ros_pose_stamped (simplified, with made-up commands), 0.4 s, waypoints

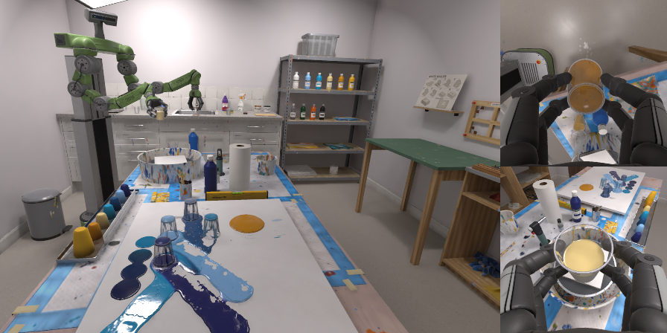R 600 -279 345, 66 -56 -50, -64 -76 0, 45, tips 18 -30 146, 18 31 146, -18 29 146, -18 -29 146. L 586 300 315, 0 0 -100, 100 0 0, 36, tips 19 29 146, 18 -23 146, -18 -20 146, -18 26 146. Base. Camera 1451 -1779 559, -18 93 -31, 98 20 3
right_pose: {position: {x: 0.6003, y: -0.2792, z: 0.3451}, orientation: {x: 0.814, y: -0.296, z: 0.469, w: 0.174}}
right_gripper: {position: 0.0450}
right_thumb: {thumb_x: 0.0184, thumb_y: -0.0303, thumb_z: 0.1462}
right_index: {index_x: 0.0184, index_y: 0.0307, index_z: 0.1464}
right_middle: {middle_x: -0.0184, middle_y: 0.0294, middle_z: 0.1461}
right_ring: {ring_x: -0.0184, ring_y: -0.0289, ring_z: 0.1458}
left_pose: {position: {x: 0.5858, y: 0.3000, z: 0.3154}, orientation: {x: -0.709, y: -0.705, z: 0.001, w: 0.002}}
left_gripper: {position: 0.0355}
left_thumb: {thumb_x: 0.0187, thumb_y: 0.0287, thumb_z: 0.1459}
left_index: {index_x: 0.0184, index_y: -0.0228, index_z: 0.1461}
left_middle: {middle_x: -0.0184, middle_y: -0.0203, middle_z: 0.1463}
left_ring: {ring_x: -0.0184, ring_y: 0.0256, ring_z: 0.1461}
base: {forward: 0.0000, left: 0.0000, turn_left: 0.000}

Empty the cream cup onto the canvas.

right_pose: {position: {x: 0.6003, y: -0.2796, z: 0.3453}, orientation: {x: 0.814, y: -0.296, z: 0.470, w: 0.173}}
right_gripper: {position: 0.0302}
right_thumb: {thumb_x: 0.0184, thumb_y: -0.0217, thumb_z: 0.1438}
right_index: {index_x: 0.0184, index_y: 0.0164, index_z: 0.1431}
right_middle: {middle_x: -0.0184, middle_y: 0.0168, middle_z: 0.1429}
right_ring: {ring_x: -0.0184, ring_y: -0.0169, ring_z: 0.1426}
left_pose: {position: {x: 0.5859, y: 0.2996, z: 0.3156}, orientation: {x: -0.709, y: -0.705, z: 0.001, w: 0.002}}
left_gripper: {position: 0.0203}
left_thumb: {thumb_x: 0.0179, thumb_y: 0.0230, thumb_z: 0.1449}
left_index: {index_x: 0.0174, index_y: -0.0137, index_z: 0.1434}
left_middle: {middle_x: -0.0194, middle_y: -0.0140, middle_z: 0.1442}
left_ring: {ring_x: -0.0194, ring_y: 0.0170, ring_z: 0.1437}
base: {forward: 0.0032, left: -0.1006, turn_left: 0.210}
